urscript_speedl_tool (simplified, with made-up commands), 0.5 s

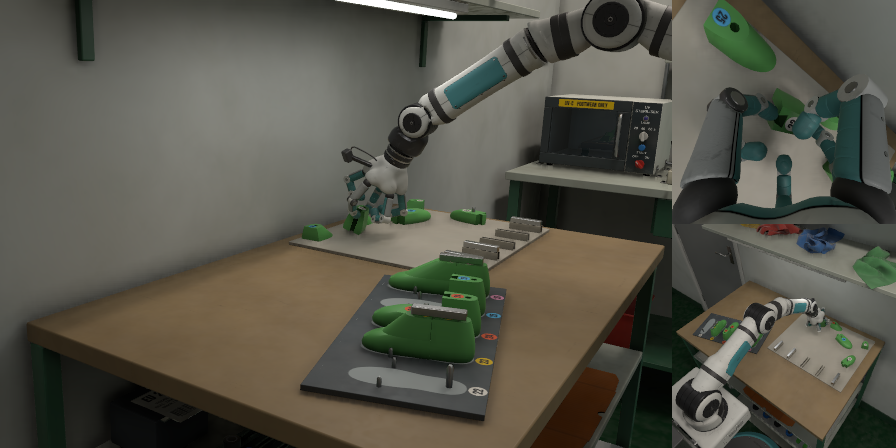R 73 335 1491, -40 87 29, 73 11 67, 44, tips 0 -24 138, 26 -8 108, 24 32 151, -16 22 108, -26 -9 109. Base. Camera 385, 1 23 97, 100 -3 0

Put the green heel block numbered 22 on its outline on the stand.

speedl(in_tool([-0.118, 0.038, -0.068, 0.00, 0.00, 0.00]), a=5)
rq_move(187)
set_thumb([0.000, 0.000, -0.001])
set_index([0.000, 0.000, 0.000])
set_middle([0.000, 0.000, 0.000])
set_ring([0.000, 0.000, 0.000])
set_little([0.000, 0.000, 0.000])
set_base([0.000, 0.000, 0.000])
